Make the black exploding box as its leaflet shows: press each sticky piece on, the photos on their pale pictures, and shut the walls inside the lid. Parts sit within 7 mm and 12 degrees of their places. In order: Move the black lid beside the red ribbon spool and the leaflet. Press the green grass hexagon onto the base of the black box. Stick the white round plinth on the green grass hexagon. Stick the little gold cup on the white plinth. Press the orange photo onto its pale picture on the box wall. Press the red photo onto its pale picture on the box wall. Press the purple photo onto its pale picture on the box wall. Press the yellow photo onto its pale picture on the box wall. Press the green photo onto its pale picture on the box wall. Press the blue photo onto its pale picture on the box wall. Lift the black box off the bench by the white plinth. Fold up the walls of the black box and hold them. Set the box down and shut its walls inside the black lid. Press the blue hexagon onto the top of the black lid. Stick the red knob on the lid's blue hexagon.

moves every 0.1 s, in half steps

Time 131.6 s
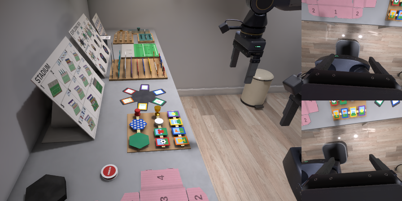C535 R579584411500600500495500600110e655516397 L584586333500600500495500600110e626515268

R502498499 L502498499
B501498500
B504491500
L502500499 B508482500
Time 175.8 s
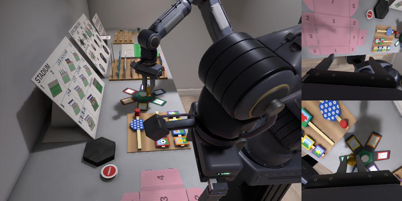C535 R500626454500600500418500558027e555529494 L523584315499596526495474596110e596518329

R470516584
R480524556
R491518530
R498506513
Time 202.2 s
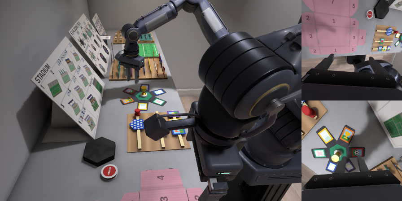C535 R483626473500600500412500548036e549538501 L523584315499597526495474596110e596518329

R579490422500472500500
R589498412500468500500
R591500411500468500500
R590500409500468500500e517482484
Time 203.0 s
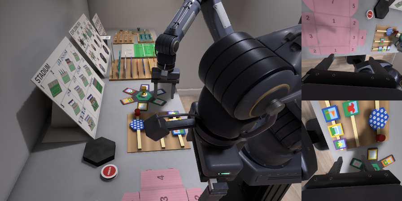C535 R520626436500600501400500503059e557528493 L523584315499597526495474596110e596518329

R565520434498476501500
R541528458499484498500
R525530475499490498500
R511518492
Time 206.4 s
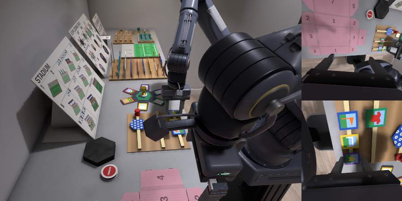C535 R528639428500600500400500492050e547532486 L523584315499596526495474596110e596518329

R498442505498504501500e539482522
R494428514498510501500
R485444535500528500500
R472468558500546500500
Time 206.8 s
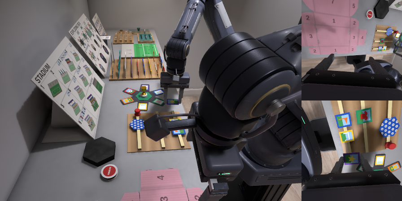C535 R525627433500600500400500506050e557527490 L523584315499596526495474596110e596518329

R458488583500566500500
R449496604500580500500
R443500614499590498500
R444500616500592500500
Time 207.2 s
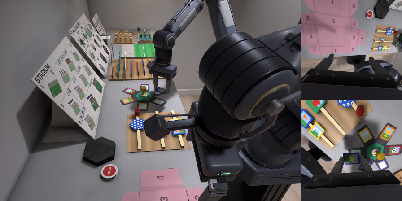C535 R514626454500600499420501560050e565525495 L523584315499596526495474596110e596518329

R443500614502590499500
R443498614502590499500
R444500609500586500500
R450506606501584502500
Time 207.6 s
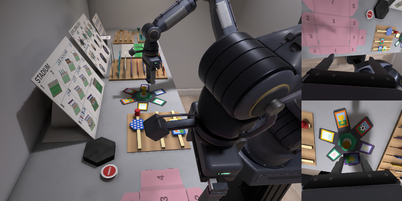C535 R502627478500600499473501596050e566526498 L523584315499596526495474596110e596518329

R459522585501568502500
R470540563503550501500e467526520
R483552536502528499500
R493550513500512500500
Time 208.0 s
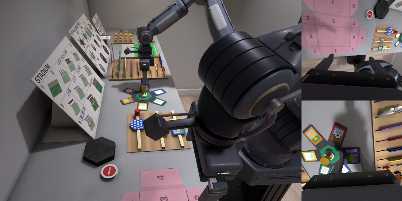C535 R496635489501600500504500600050e560531501 L523584315499597526495474596110e596518329

R499534503
R502514499
hold
hold
hold
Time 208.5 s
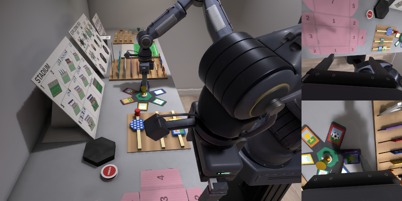C535 R496639489500600500505500600050e557533502 L523584315499597526495474596110e596518329

hold
hold
hold
R502498499
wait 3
R503506501
R503512501
R503520501
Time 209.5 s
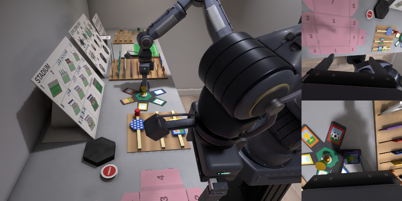C535 R496640489500600500505500600050e557533502 L523584315499597526495474596110e596518329

R503524501501500502500
R503518501
R502508499500500500508
R500502500500500500500
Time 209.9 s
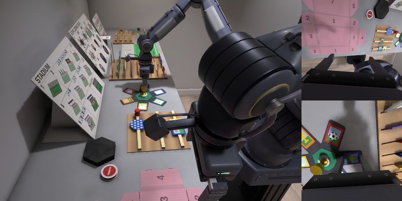C535 R496644489500600500505500600050e555534502 L523584315499597526495474596110e596518329

hold
hold
R503496501
R503490501
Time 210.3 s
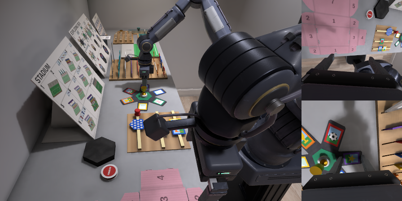C535 R496644489500600500505500600058e555534502 L523584315499597526495474596110e596518329

R502486499
R502490499
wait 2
R503498501500500500497
hold
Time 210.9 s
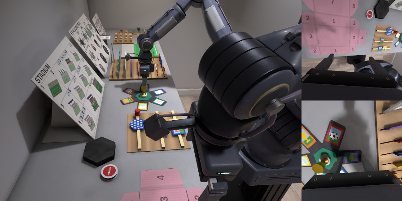C535 R496642489500600500505500600058e556534502 L523584315499597526495474596110e596518329

hold
hold
hold
R500500500500500500497
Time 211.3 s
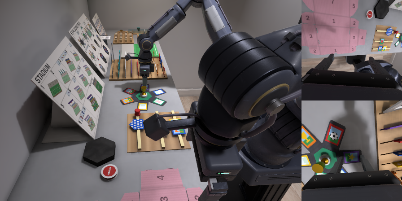C535 R496642489500600500505500600051e556534502 L523584315499597526495474596110e596518329

hold
R502498499500500500497
hold
R502498499500500500497
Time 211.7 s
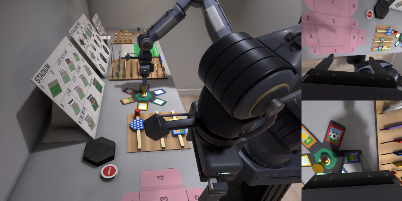C535 R496642489500600500505500600045e556534502 L523584315499597526495474596110e596518329

hold
R501500502500500500497
hold
R503498501500500500497
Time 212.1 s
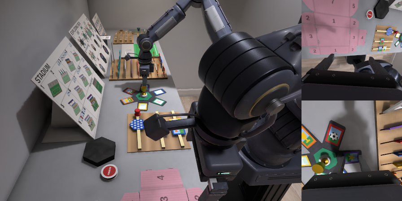C535 R496642489500600500505500600039e556534502 L523584315499597526495474596110e596518329

R502498499
R502498499501500502497
R502502499
R503506501
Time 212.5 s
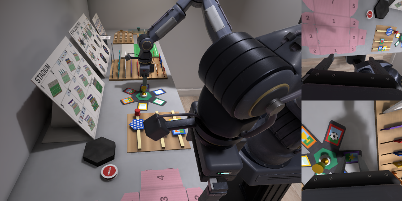C535 R496642489499600501505499600037e556533502 L523584315499597526495474596110e596518329

R503512501
R501512502
R500510500
hold
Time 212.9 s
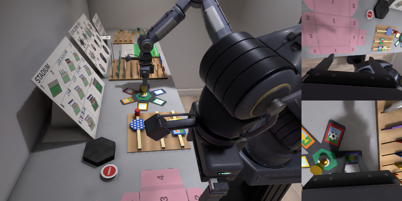C535 R496644489500600500505500600037e555534502 L523584315499596526495474596110e596518329

hold
R500492500
R502472499
R504438498
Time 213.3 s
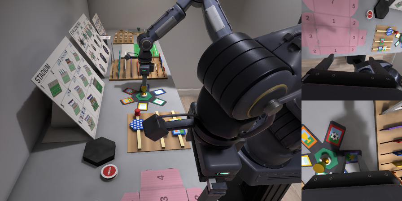C535 R496640489500600500505500600037e556533502 L523584315499597526495474596110e595518329

R507416492500504500500
R515422472498516501500
R524450447498530501523
R537476420500544500500
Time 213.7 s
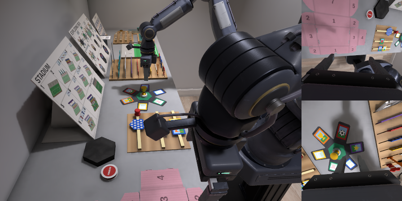C535 R500627481499600500520500598038e564527498 L523584315499597526495474596110e596518329

R546492399499556498500
R550500390500562500500
R552500384500566500500
R554498383500566500500
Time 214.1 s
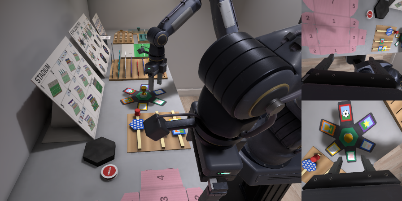C535 R510626458499600501561500579060e566522490 L523584315499597526495474596110e596518329

R552498384497566499500e489492467
R554500383497566499500e482494462
R554500383498568501500e479496452
R552500384498566501500
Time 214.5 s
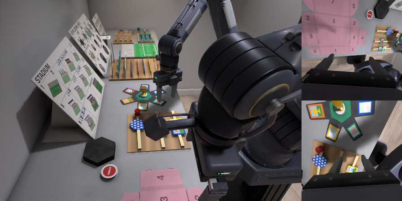C535 R521626433499600501591500542060e563521482 L523584315499597526495474596110e596518329

R548504393497560499500
R540518413497550499500
R531532434500540500500
R519530463500524500500
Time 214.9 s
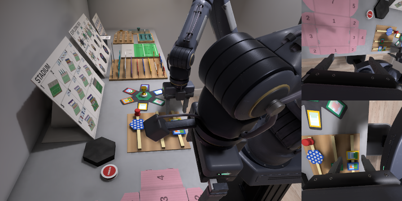C535 R528631416500600501599500511060e558521469 L523584315499597526495474596110e596518329

R508518485498510501500
R504508498
hold
hold
hold
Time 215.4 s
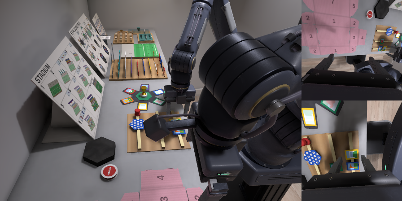C535 R529633415499600500600501509060e556521466 L523584315499596526495474596110e596518329

hold
hold
R501500502
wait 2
R501498502
hold
R501500502
R501508502500502500500
R503516501
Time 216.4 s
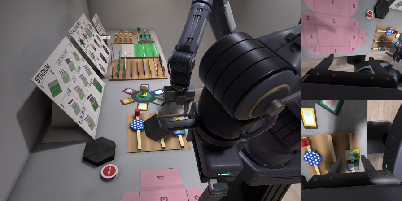C535 R529634415499600500600501508060e556522466 L523584315499596526495474596110e596518329

R503528501
R504536503
R502532504499500498500
R503520501499500498497
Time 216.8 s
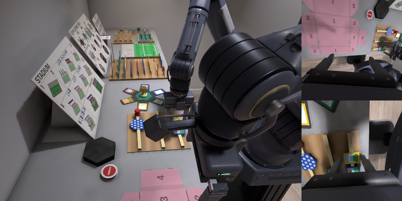C535 R529640415500600500600500508060e552524463 L523584315499596526495474596110e596518329

R501510502
hold
R501500502501500502497
hold
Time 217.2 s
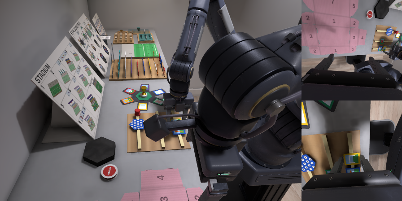C535 R529641415500600500600500508053e551524462 L523584315499596526495474596110e596518329

R503498501500500500497
hold
R501498502500500500497
hold
R501500502500500500497
